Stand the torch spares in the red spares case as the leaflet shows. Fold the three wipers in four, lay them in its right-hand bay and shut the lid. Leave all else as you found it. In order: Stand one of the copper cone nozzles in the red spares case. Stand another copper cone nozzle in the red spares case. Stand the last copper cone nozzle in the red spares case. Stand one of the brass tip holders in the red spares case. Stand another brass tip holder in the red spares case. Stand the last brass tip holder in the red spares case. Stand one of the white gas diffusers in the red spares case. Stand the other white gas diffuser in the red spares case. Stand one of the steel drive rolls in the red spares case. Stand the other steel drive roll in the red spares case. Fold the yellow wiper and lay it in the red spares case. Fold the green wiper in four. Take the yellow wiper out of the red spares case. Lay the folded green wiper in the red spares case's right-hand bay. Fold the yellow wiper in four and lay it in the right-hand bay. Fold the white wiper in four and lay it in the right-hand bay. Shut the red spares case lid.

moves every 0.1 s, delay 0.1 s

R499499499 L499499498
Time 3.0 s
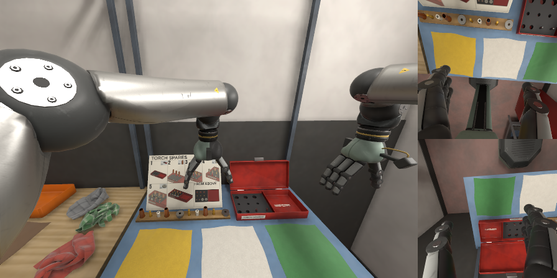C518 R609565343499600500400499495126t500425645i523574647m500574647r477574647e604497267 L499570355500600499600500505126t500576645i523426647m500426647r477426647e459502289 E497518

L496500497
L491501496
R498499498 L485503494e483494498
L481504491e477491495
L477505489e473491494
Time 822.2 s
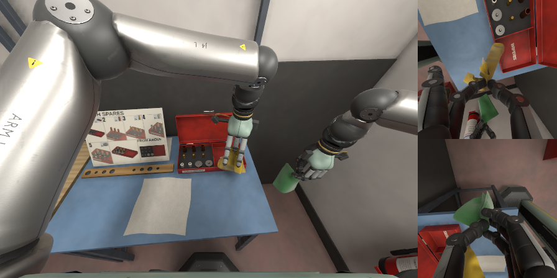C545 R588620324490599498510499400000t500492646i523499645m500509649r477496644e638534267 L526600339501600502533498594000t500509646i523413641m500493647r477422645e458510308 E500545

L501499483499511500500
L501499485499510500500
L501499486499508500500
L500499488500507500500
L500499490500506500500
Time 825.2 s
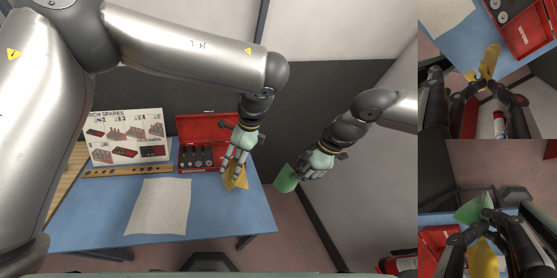C545 R588620324490599498510499400000t500492646i523499645m500509649r477496644e638534267 L527600328500600500557500582000t500508645i523413641m500493647r477422645e458508307 E500545

hold
hold
hold
hold
hold
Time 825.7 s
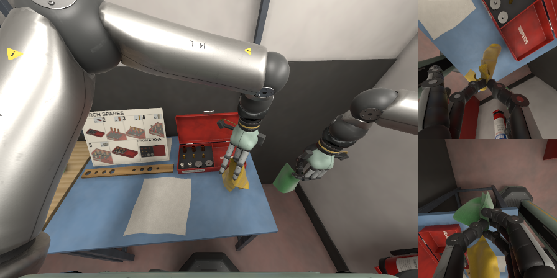C545 R588620324490599498510499400000t500492646i523499645m500509649r477496644e638534267 L527600328500600500557500582000t500508645i523413641m500493647r477422645e458508307 E500545

hold
hold
hold
hold
hold
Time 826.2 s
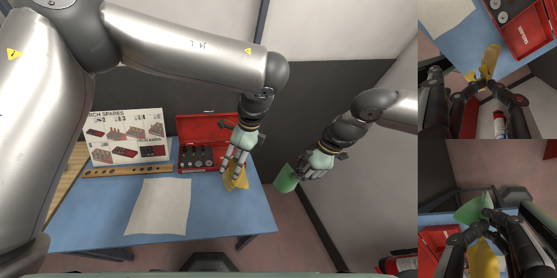C545 R588620324490599498510499400000t500492646i523499645m500509649r477496644e638534267 L527600328500600500557500582000t500508645i523413641m500493647r477422645e458508307 E500545

hold
hold
hold
hold
hold
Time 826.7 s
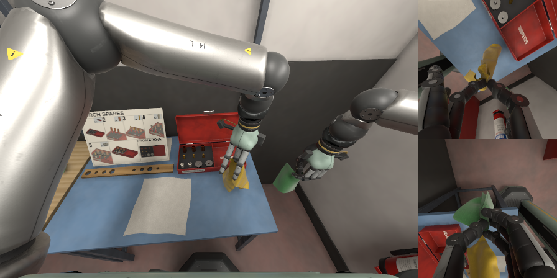C545 R588620324490599498510499400000t500492646i523499645m500509649r477496644e638534267 L527600328500600500557500582000t500508645i523413641m500492647r477422645e458508307 E500545

hold
hold
hold
hold
hold
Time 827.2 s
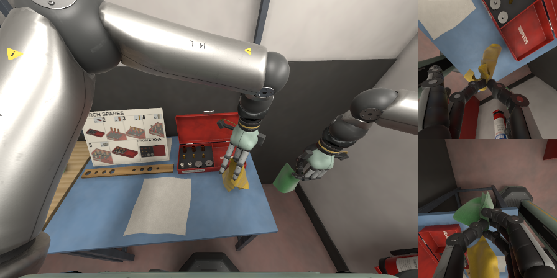C545 R588620324490599498510499400000t500492646i523499645m500509649r477496644e638534267 L527600328500600500557500582000t500508645i523413641m500492647r477422645e458508307 E500545

hold
hold
hold
hold
hold
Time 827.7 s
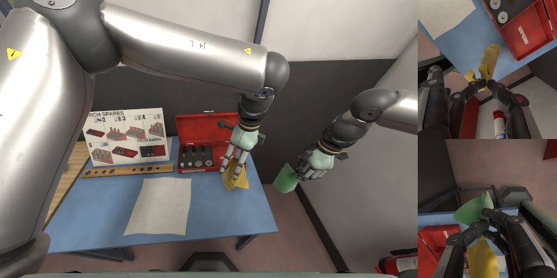C545 R588620324490599498510499400000t500492646i523499645m500509649r477496644e638534267 L527600328500600500557500582000t500508645i523413641m500493647r477422645e458508307 E500545

hold
hold
hold
hold
L500499498
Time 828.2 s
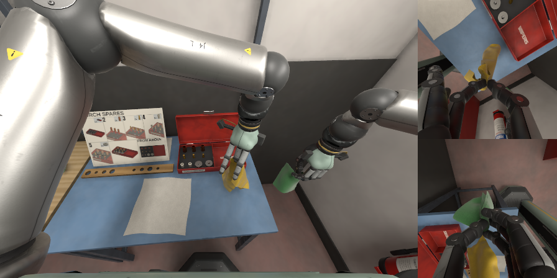C545 R588620324490599498510499400000t500492646i523499645m500509649r477496644e638534267 L527600328500600500557500582000t500508645i523413641m500492647r477422645e458508307 E500545

L502500497
L503500496
L504500496
L505500496501501500500
L506501495
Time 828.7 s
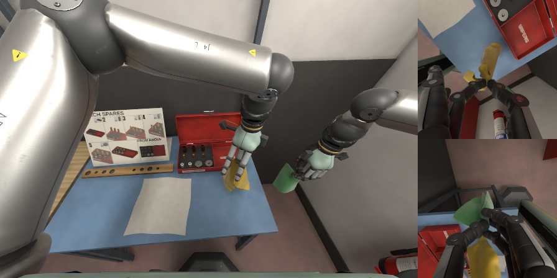C545 R588620324490599498510499400000t500492646i523499645m500509649r477496644e638534267 L530600327500600500558500582000t500508645i523413641m500492647r477422645e460508307 E500545

L508501494500501499500
L509501494
L509501493
L510502492500501500500
L509505492500502500500
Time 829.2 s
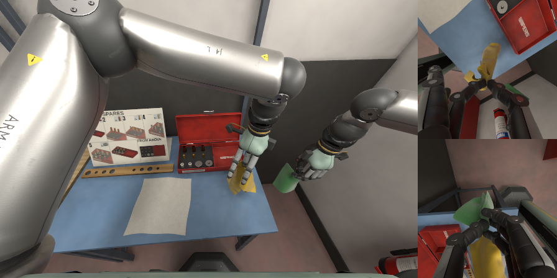C545 R588620324490599498510499400000t500492646i523499645m500509649r477496644e638534267 L535602324500600500559500581000t500508645i523413641m500492647r477422645e465509306 E500545

L507508492
L500510494501502499500
L493511496502504498500
L488511498502504498500
L487511499501503499500e492502504
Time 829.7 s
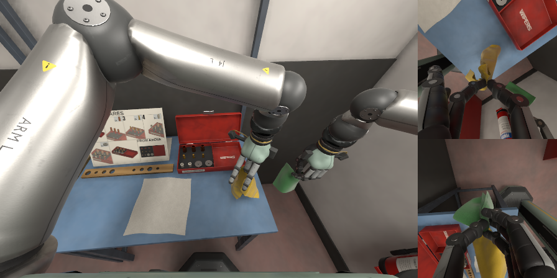C545 R588620324490599498510499400000t500492646i523499645m500509649r477496644e638534267 L535607322502600502563497578000t500508645i523413641m500492647r477422645e463512308 E500545

L488511499501503499500
L489511499501503499500
L488511498501503499500
L487511498501503499500
L487510499501504499500
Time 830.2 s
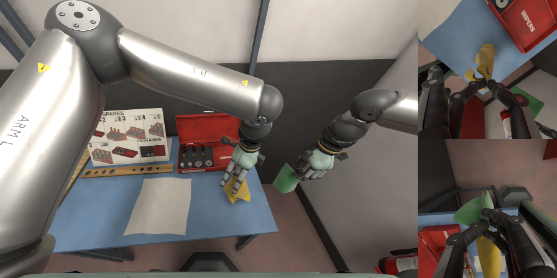C545 R588620324490599498509499400000t500492646i523499645m500509649r477496644e638534267 L529614322504600504567495574000t500508645i523413641m500492648r477422645e457514310 E500545

L487510499502504499500
L486510499502505498500
L486510499501506498500
L487509500501505498500
L486509500502505498500
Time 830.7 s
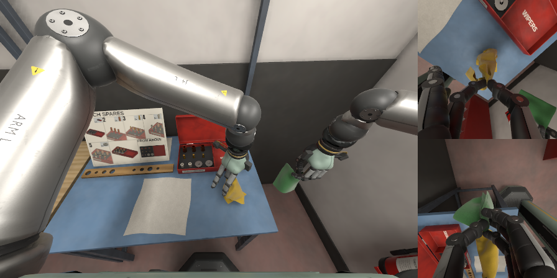C545 R588620324490599498510499400000t500492646i523499645m500509649r477496644e638534267 L522620322507600506574491567000t500508645i523413641m500492648r477422645e450516313 E500545

L486509499502506499500
L486509499502506499500
L486509499501505498500
L486510499501505498500
L486509500501506498500
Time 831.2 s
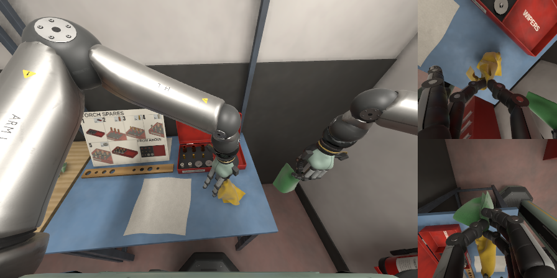C545 R588620324490599498510499400000t500492646i523499645m500509649r477496644e638535267 L515626322511599508580487558000t500508645i523413641m500492648r477422645e443518314 E500545

L486509500501507498500
L486509499501507498500
L487509499501507498500
L487509499501507498500
L487508499501507499500e490502500
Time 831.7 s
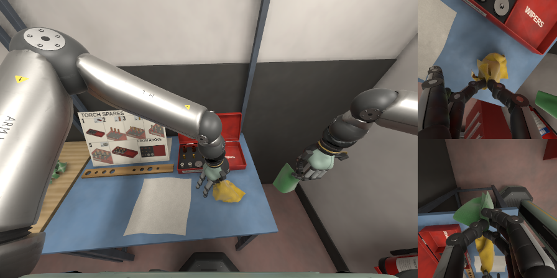C545 R589620324490599498510499400000t500492646i523499645m500509649r477496644e638535267 L509631322516598508586482547000t500508645i523413641m500492648r477422645e434521315 E500545

L489507499501506499500
L490506499501505499500
L491506499501505499500
L491505500501505499500
L493504499500504499500
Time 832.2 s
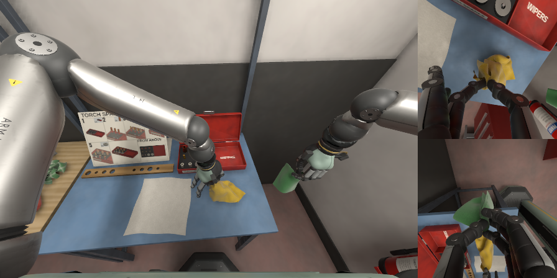C545 R589620324490599498509499400000t500492646i523499645m500509649r477496644e638535267 L504635322518598508591480537000t500508645i523413641m500492648r477422645e429522315 E500545

L494503499500503499500
L495502499
L496502499501501499500
hold
L498500499500501500500
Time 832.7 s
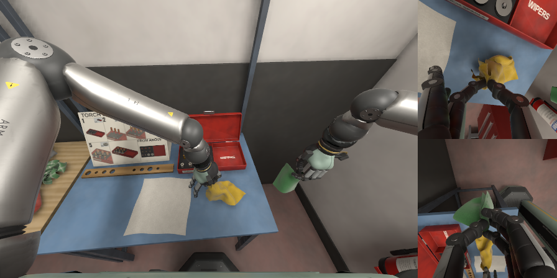C545 R589620324490599498510499400000t500492646i523499645m500509649r477496644e638535267 L502636322520598508591479534000t500508645i523413641m500492648r477422645e427523315 E500545

hold
L499499499500500500500
hold
hold
hold
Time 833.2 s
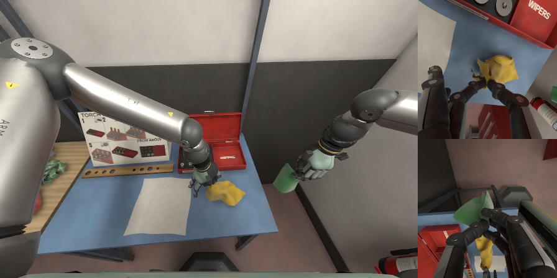C545 R589620324490599498509499400000t500492646i523499645m500509649r477496644e638535267 L502636322520598507592479534000t500508645i523413641m500492648r477422645e427523315 E500545

hold
hold
hold
hold
hold
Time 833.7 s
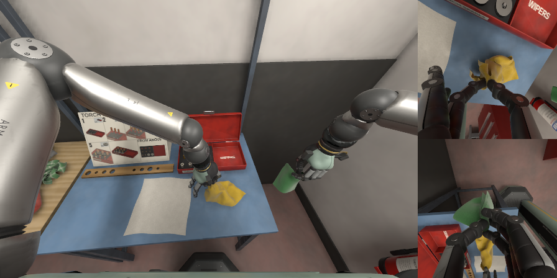C545 R589620324490599498510499400000t500492646i523499645m500509649r477496644e638535267 L502636322520598507592479534000t500508645i523413641m500492648r477422645e427523315 E500545

hold
hold
hold
hold
hold
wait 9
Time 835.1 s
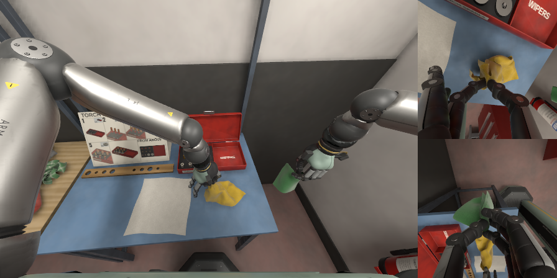C545 R589620324490599498510499400000t500492646i523499645m500509649r477496644e638535267 L502636322520598507592479534000t500508645i523413641m500492648r477422645e427523315 E500545

hold
hold
hold
hold
hold
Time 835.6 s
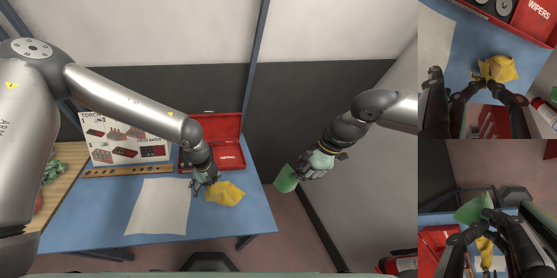C545 R589620324490599498510499400000t500492646i523499645m500509649r477496644e638535267 L502636322520598507592479534000t500508645i523413641m500492648r477422645e427523315 E500545

hold
hold
hold
hold
hold
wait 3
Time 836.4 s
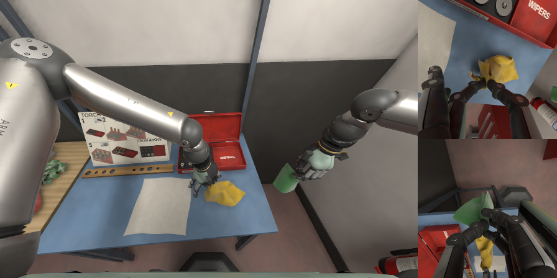C545 R589620324490599498510499400000t500492646i523499645m500509649r477496644e638535267 L502636322520598507592479534000t500508645i523413641m500492648r477422645e427523315 E500545

hold
hold
hold
hold
hold
